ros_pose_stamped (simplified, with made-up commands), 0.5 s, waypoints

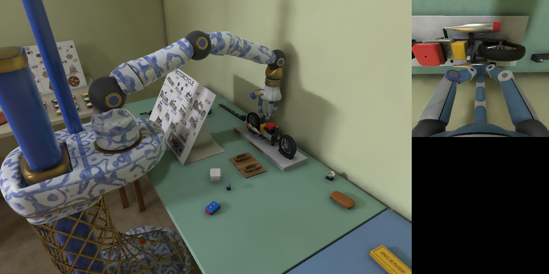R 674 -42 93, -7 0 -100, 51 86 -3, 0, tips 0 -8 147, 7 3 148, -5 3 148. Base. Camera -48 -833 674, 40 74 -54, 87 -49 -3
pose: {position: {x: 0.6745, y: -0.0421, z: 0.0926}, orientation: {x: -0.267, y: -0.963, z: 0.007, w: 0.035}}
gripper: {position: 0.0000}
thumb: {thumb_x: 0.0000, thumb_y: -0.0083, thumb_z: 0.1471}
index: {index_x: 0.0068, index_y: 0.0034, index_z: 0.1479}
middle: {middle_x: -0.0054, middle_y: 0.0031, middle_z: 0.1476}
base: {forward: 0.0000, left: 0.0000, turn_left: 0.000}

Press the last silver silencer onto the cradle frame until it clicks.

pose: {position: {x: 0.6729, y: -0.0457, z: 0.0835}, orientation: {x: -0.267, y: -0.963, z: 0.008, w: 0.040}}
gripper: {position: 0.0003}
thumb: {thumb_x: 0.0000, thumb_y: -0.0035, thumb_z: 0.1448}
index: {index_x: -0.0005, index_y: -0.0007, index_z: 0.1441}
middle: {middle_x: 0.0013, middle_y: -0.0006, middle_z: 0.1439}
base: {forward: 0.0001, left: 0.0000, turn_left: 0.000}
